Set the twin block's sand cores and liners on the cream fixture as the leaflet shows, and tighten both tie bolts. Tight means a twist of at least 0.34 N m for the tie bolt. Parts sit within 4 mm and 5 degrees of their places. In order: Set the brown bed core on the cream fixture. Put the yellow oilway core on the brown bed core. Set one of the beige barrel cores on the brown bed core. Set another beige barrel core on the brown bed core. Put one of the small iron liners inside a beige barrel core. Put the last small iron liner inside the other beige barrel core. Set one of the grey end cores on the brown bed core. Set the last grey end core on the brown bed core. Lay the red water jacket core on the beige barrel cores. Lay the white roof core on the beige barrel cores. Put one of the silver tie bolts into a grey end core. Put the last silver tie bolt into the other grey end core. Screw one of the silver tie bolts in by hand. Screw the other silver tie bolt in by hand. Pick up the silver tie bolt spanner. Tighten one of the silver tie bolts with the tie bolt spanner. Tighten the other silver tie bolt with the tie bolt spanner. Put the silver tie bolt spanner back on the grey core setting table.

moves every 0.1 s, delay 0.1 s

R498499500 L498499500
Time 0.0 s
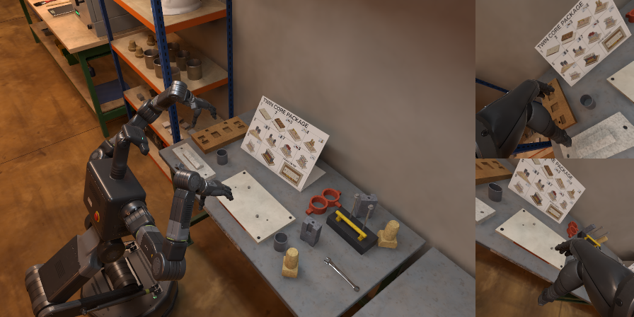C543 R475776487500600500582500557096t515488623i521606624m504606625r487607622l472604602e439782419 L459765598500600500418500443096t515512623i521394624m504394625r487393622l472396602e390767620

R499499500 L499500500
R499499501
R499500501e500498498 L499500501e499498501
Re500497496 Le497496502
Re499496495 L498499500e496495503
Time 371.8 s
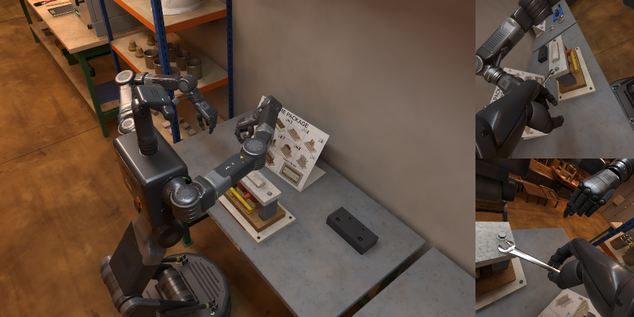C543 R505777579492599491402494520007t513534624i523556626m506557626r490543556l478542551e513734509 L463764581500600500419500558013t515473625i515433626m506456574r490460566l479461559e373728620

hold
hold
Rt507525490
hold
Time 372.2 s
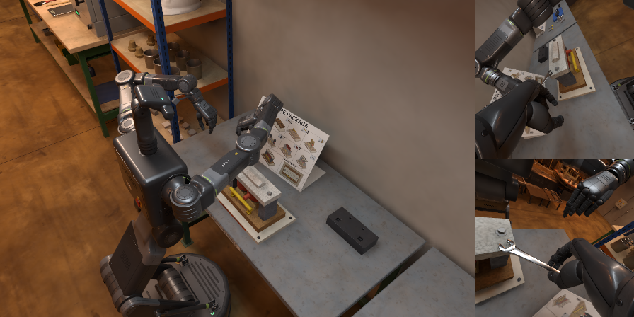C543 R506777581492599491402494517007t513534624i523556626m506557626r490543556l478542551e508733513 L463764581500600500419500558013t515473625i515433626m506456574r490460566l479461559e373728620

hold
hold
R499496498499502501500
R499495498498505502500
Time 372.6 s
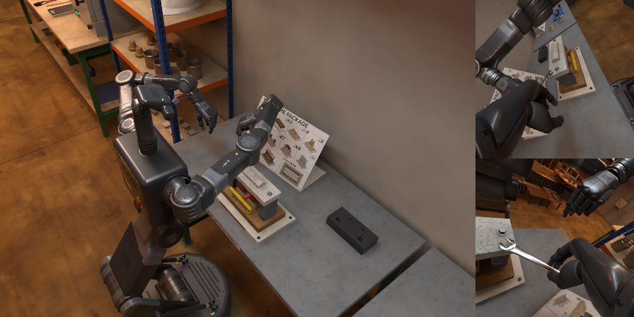C543 R506777581493599491402494517007t514534624i523556626m506556626r490543556l478542551e508733513 L463764581500600500419500558013t515473625i515433626m506456574r490460566l479461559e373728620

R499494498498506502500
R498495497498505502500
R498500496499504501500
R498506495
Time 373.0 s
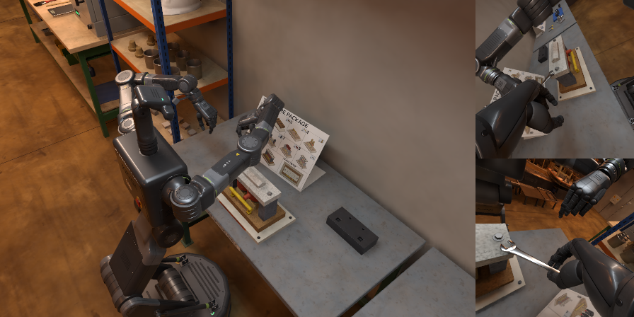C543 R505776580489599489403492524007t515534624i523556626m506556626r490543556l478542551e509733512 L463764581500600500419500558013t515473625i515433626m506456574r490460566l479461559e373728620

R498506496500501500500t501514494m500494497
hold
R499499498t498496503i501498501m501502503r500497510l501498509
Rt499497503
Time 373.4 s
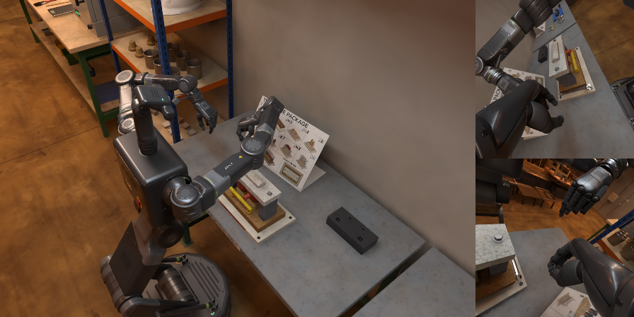C543 R505778579489599489404492526000t516544621i523552625m506548622r490543556l478542551e512735509 L463764581500600500419500558013t515473625i515433626m506456574r490460566l479461559e373728620

Rt499498502
Rt499501500i499496499m500499500
Rt500511496i498493497m499495498r500501499l500500499
Rt501519492i497489495m499491495r500500497l500500497
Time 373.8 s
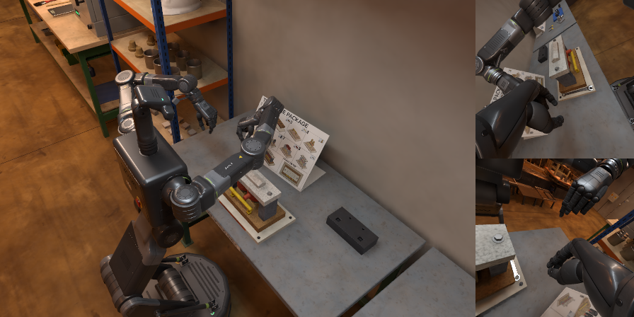C543 R505778579489599489404492526000t516541624i524551626m506550625r490540566l479539560e512735509 L463764581500600500419500558013t515473625i515433626m506456574r490460566l479461559e373728620

R499498498t502522491i497489495m499490495r500500497
R499489498t502521491r500500497l501500497
R500479498500501500500t502519491m499492495
R503471494500507500500t501512494i498494497m500498497l500500499
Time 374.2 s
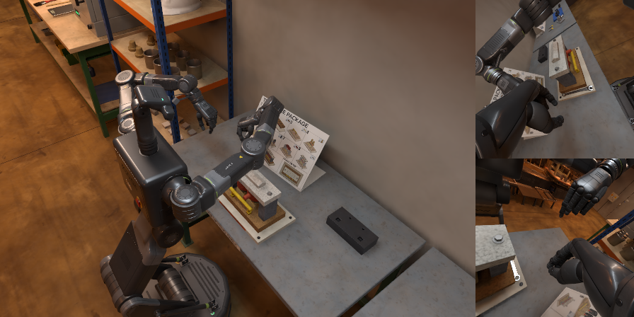C543 R505776579489599489404492526000t516544623i523550625m506548624r490540562l479539557e513734509 L463764581500600500419500558013t515473625i515433626m506456574r490460566l479461559e373728620

R507469489500513500500t500497499i500507500m500509500r500500502l500500502
R514471480501517499500t499485501i502514500m501517501l500500503
R518474473502519498500t499483502i502514500m500516502l500500503e536486451
R520478468502520498500i500510500r500500502 Le498501500
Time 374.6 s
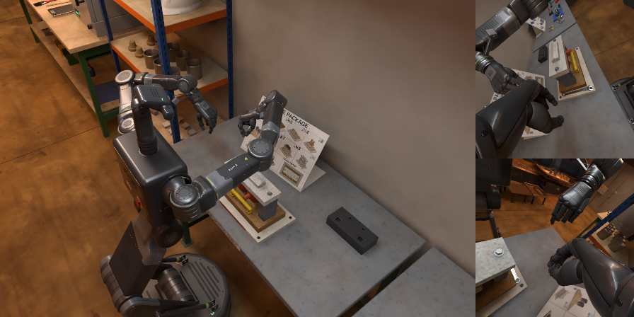C543 R508765576488599491409493541000t516542623i524556625m506555624r490540563l479539557e521729499 L463764581500600500419500558013t515473625i515433626m506456574r490460566l479461559e373728620

R519482465501520499500r500500502l500500501e527491446 Le497499500
R519483464501520499500e522494446
R519490464501519499500e517497447
R520488464501520498500r500500501
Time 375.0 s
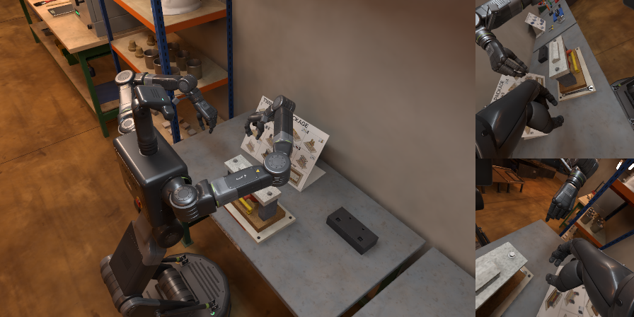C543 R516757562489599496424494565023t515528625i524566625m506566625r490540565l479539559e533725476 L463764581500600500419500558013t515473625i515433626m506456574r490460566l479461559e372728620

R518489464500520498500
R517489463500520498500
R516491463500519498500
R516491464500519498500e498492453
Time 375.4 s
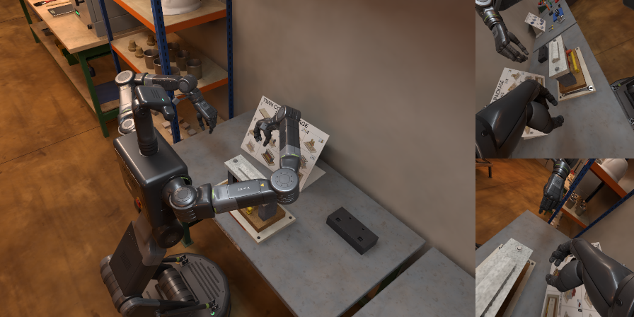C543 R524753548491600499446496584024t515527625i524566625m506566625r490540566l479539559e537722454 L463764581500600500419500558013t515473625i515433626m506456574r490460566l479461559e372728620

R515492465500520498500e495491454
R515493463500520498500e493494455
R515494462499519498500e491496458
R516496459499519498500e488498456
